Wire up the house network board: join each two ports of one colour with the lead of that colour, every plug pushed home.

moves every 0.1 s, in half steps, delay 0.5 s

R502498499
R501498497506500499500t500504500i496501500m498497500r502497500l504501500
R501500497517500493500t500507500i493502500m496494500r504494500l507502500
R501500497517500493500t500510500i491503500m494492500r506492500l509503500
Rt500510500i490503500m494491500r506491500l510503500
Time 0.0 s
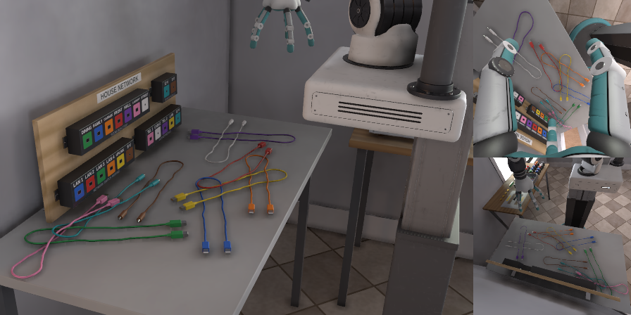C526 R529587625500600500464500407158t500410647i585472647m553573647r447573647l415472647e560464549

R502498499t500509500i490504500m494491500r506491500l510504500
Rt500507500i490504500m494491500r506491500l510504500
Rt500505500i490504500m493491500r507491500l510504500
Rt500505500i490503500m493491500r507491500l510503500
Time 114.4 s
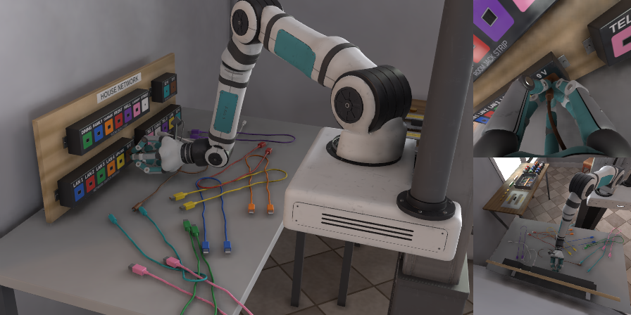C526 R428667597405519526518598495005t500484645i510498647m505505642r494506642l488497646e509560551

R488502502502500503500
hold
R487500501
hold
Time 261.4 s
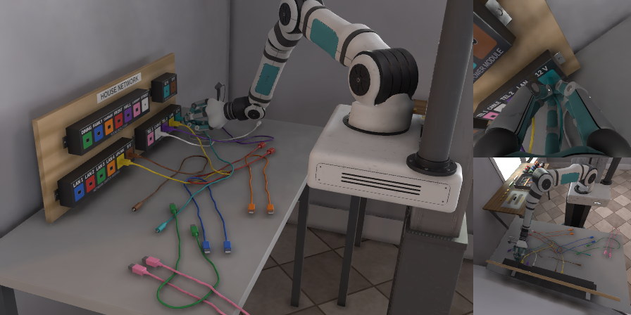C526 R459666673411531532529595489001t500495644i508499646m506508647r494508646l492499645e539564600

Rm471460442r529461444l545511447
R461498512t500528474i458511452m473462449r527463451l542510453
R473498508t500511489i476506478m484477475r516478476l525505478
R484498504t500490500i503497497m501500495r500500495l498497497
R495498498t500482503i514493501m508510499r493510500l487493501
R502494495t500479505i516492503m509511501r492512501l486494503
R508492493t500483505i517492504m508512502r492512503l485494504
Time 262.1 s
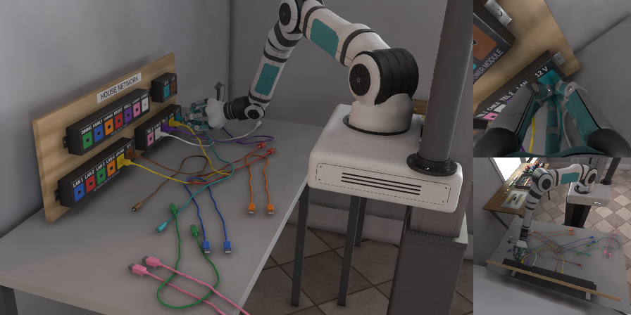C526 R459666673411531533529595489001t500495643i508500645m506509647r494509647l492500645e538564600

R515492494t500495502i508497502m504505502r496505502l494498502
R519492494t500501500i501500500m500501500r500501500
R524480489495500487500r501499500
R532462484487498464500l501500500
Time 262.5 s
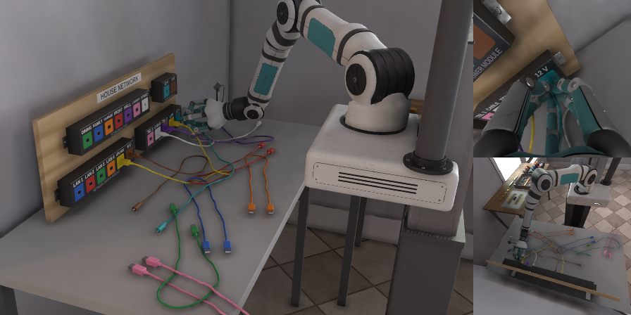C526 R458666673410531532529595490021t500481645i516495645m511515645r489514645l484495645e538562600

R543448478483496450500t500501500m499499500r501499500
R556454469484492451500
R563462461487486457500
R546476442493462467500
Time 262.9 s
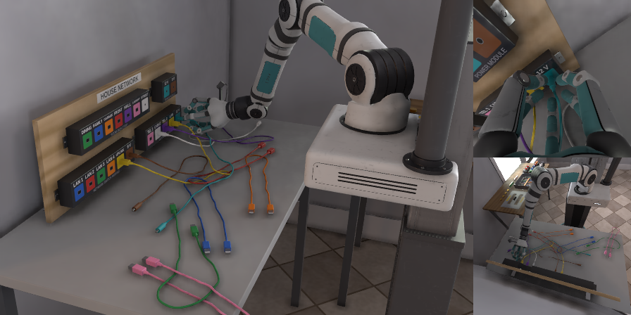C526 R462664672412535532533594488032t500476647i523492646m514520646r486520646l477493647e541558599

R517490420497430479500
R498502405497410486500
R490504400499404489500i499500500
R487504398501402490500
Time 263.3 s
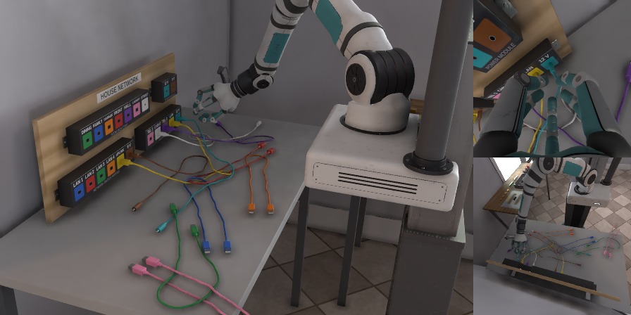C526 R474656666427565522563576482030t500477647i523492646m513519646r487519646l478493647e545537591

R484502397504402491500
R481502396505402493500
R480502394506400494500
R482502393506400494500
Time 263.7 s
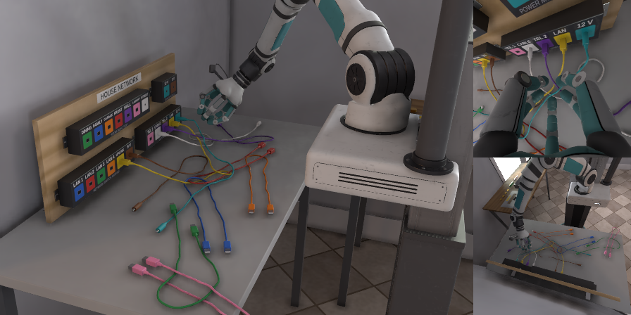C526 R475655646436574480570567523030t500477647i522492646m513519646r487519646l478493647e544537591

R481502392507402496500
R481502392508402498500
R481502392509402500500
R481502392508404502500
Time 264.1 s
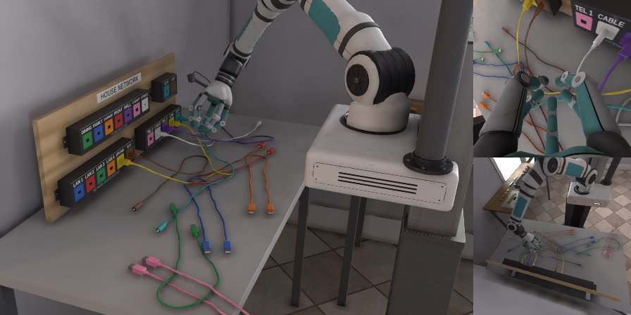C526 R472656623468579447539562568030t500477647i522493646m513519646r487519646l478493647e533542589

R481502392508404502500
R484500392507404505500
R485502391506406506500
R485502391507406508500
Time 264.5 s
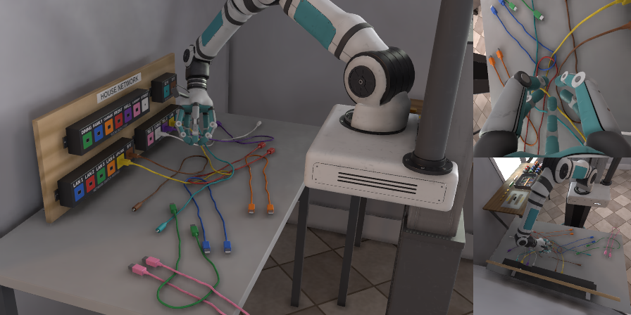C526 R469657600511583445483556581030t500477647i522493646m513519646r487519646l478493647e519542577

R485502391505404509500
R486500393502404508500
R487500395500406509500
R489502394499406510500
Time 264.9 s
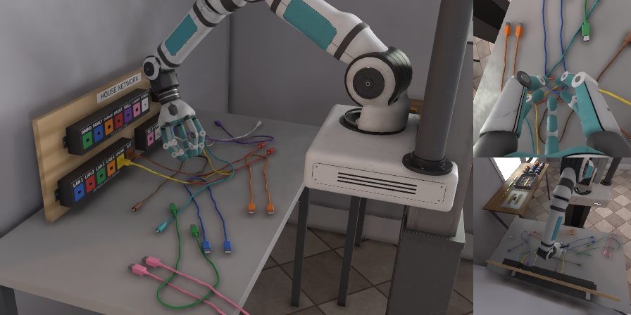C526 R466658577540586470430550551030t500477647i522493646m513519646r487519646l478493647e508536559

R492502395496406509500
R490502396493406508500
R491502397493406508500
R491502397492406507500
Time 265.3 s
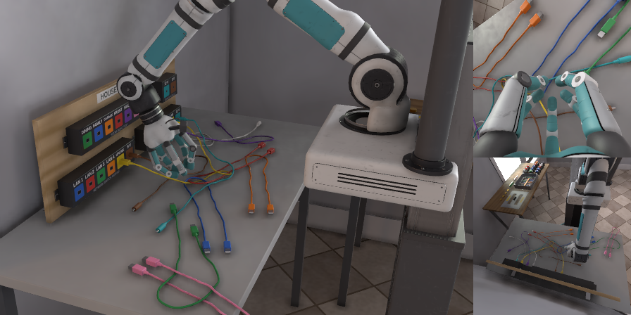C526 R463659555544590504411544491030t500477647i522493646m513519646r487519646l478493647e505529537

R491500397491406505500
R489502398490406503500
R490502400490406503500
R490502400489406501500
